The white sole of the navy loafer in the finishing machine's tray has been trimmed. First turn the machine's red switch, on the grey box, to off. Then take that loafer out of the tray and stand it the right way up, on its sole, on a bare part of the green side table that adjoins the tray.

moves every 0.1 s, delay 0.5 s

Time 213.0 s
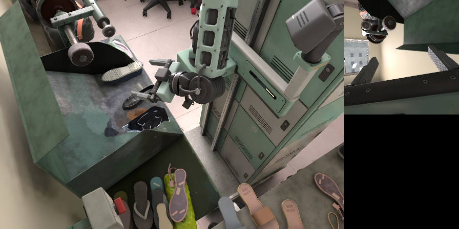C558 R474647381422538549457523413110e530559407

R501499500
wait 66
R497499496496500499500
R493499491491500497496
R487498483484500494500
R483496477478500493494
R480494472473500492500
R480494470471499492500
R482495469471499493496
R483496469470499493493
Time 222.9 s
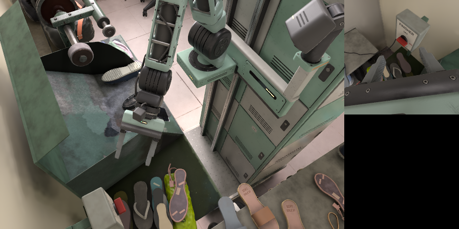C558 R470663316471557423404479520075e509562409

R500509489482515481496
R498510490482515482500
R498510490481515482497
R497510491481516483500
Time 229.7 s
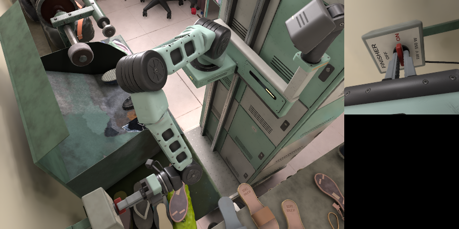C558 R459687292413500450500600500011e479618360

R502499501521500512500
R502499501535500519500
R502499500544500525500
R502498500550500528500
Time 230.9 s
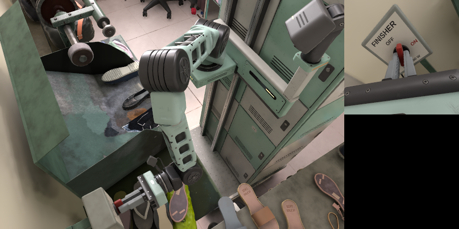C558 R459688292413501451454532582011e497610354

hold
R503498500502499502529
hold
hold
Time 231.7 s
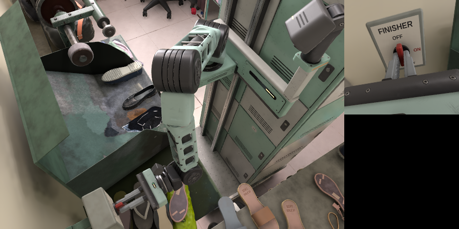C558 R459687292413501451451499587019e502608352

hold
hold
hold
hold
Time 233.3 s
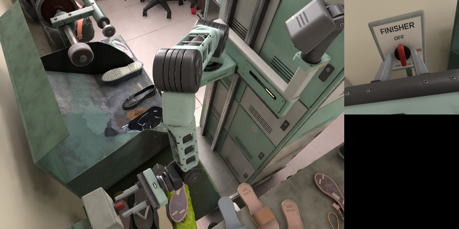C558 R459687292413500450450497587040e502608352

hold
hold
hold
hold
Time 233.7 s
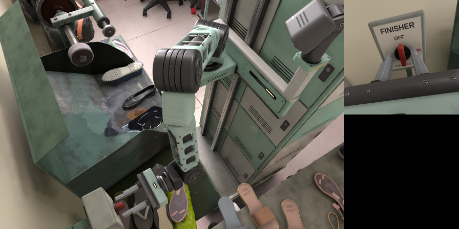C558 R459687292413500450450497587040e502608352

hold
hold
hold
hold
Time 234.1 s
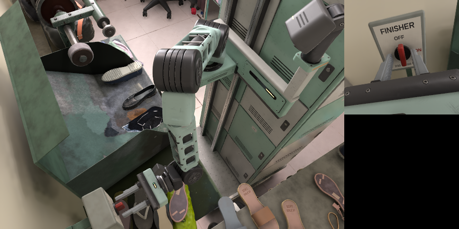C558 R459687292413500450450497587040e502608352

hold
hold
hold
hold
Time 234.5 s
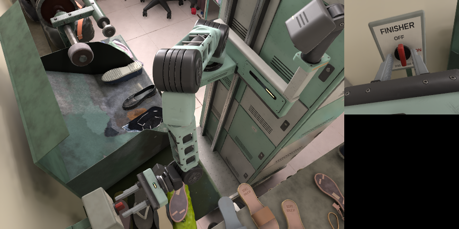C558 R459687292413500450450497587040e502608352

hold
hold
hold
hold
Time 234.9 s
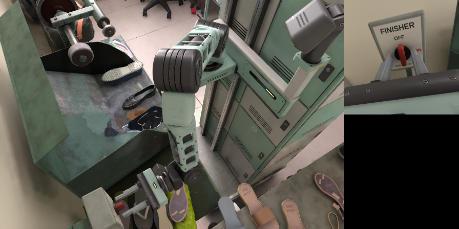C558 R459687292413500450450497587040e502608352

hold
hold
hold
hold
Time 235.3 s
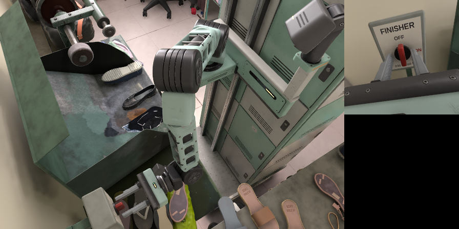C558 R459687292413500450450497587040e502608352

R510500506500500499507
R518500513500500498519
R521499526500501495500
R512499538502502491523
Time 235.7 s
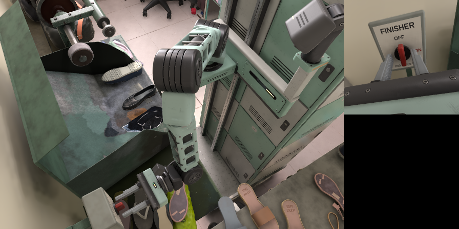C558 R459687292413500450450497587040e502608352

R495498547504502488500
R478498551506503486500
R466497551506503486500
R462497549506504486503e475467543
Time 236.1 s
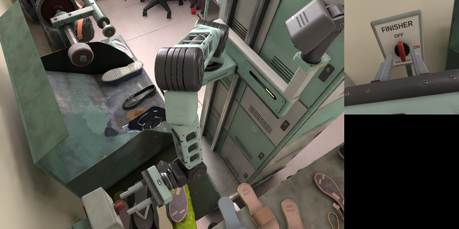C558 R464687296413503450450499587051e503606353

R460498549506503486500e477469546
R461498548506503487500
R464500550505503487500
R468502551505503488500
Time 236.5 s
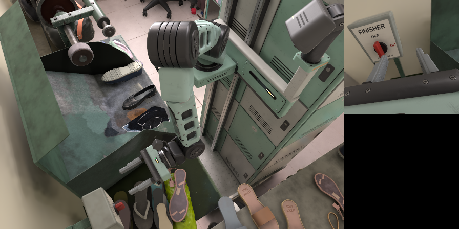C558 R458687315414521454453501588063e497593365

R471506554504503489500
R472509555504502491503
R474513555503501492500
R475516554503501493500
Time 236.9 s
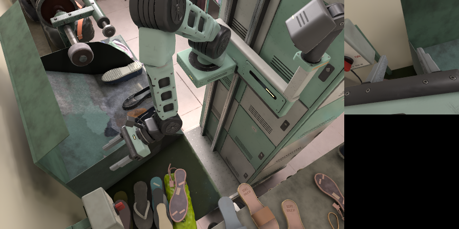C558 R442686334418540460457502590066e490582383

R475519553502501495500
R476522553502501496500
R478523552
R482524553501500498500e468517533
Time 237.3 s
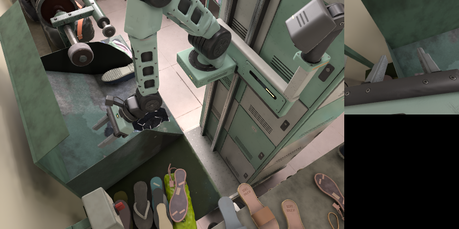C558 R430690355423553464460503592069e484577397

R486525554e468520536
R490524555501500499500
R495525555
R499524556500499500500
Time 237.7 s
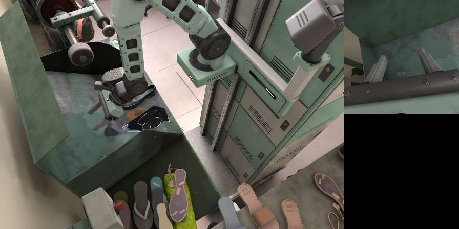C558 R420698376426558467461503592069e473581408

R504524556
R508523556
R513522555500500501500
R518521555
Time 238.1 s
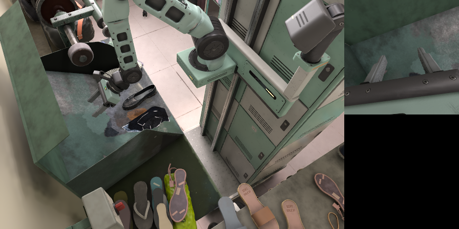C558 R416707394427559467461503592069e464586418

R523519553500499501500
R527517552500499501500
R531515550500499502500
R536513549500499502500
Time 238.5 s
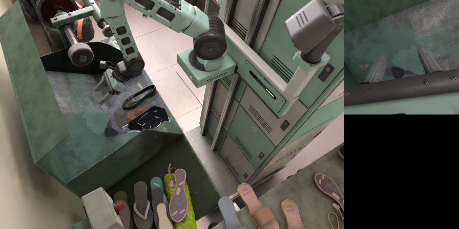C558 R418718419427559466460503592069e453598438

R539510545500499502500
R542508544500499502500
R540509545499499502500
R536512547499499502500
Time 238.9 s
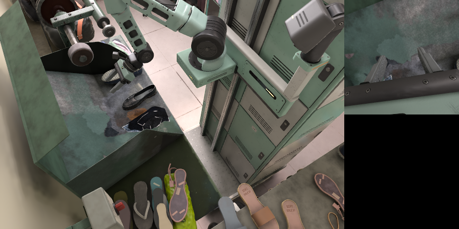C558 R427725440426558466459502591069e450609456

R528517550499499502500
R521520551500498502500
R517523554500498502500
R516523554500499502500
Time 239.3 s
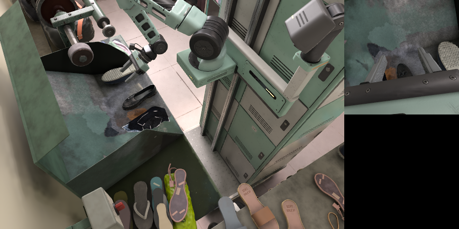C558 R441729456425556464458501591069e452616470

R516523554500500502500
R515522552500500502500
R514520546500499502500
R512517538
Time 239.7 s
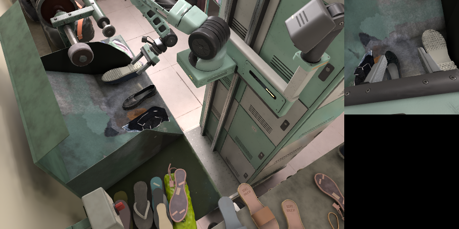C558 R451737479425553462456501590069e460629491

R509512528500500501500
R506508519
R503503509
R501500503
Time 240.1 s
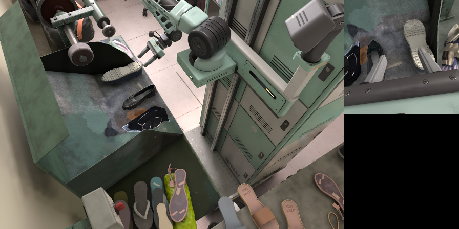C558 R457746499424551461454501589069e468640502

hold
hold
hold
hold
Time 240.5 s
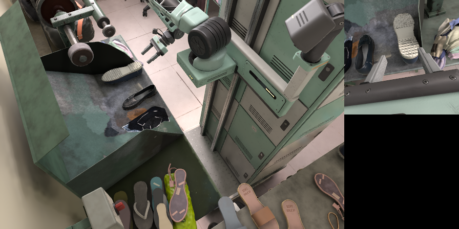C558 R459750508423550460454501589069e472645506

R500499498
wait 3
R498508501498500501500
R496517502497500502500
R494525501496501503500
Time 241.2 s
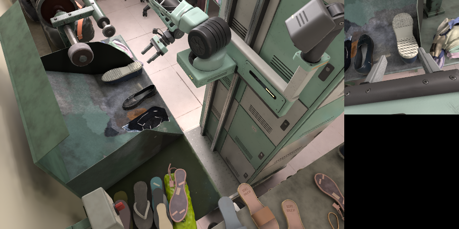C558 R459750507423550460454500589069e472645506

R492527501496501503500
R490525499496501502500
R487520496497501502500
R487513494499501501500
R488509492
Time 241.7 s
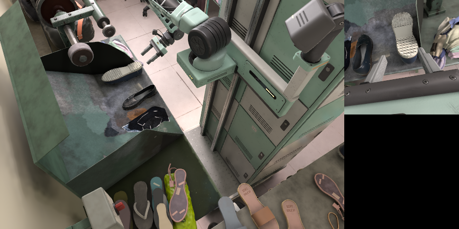C558 R458754508422548459454502589069e474652508

R493504493
R499502492
R503500492
R504499492
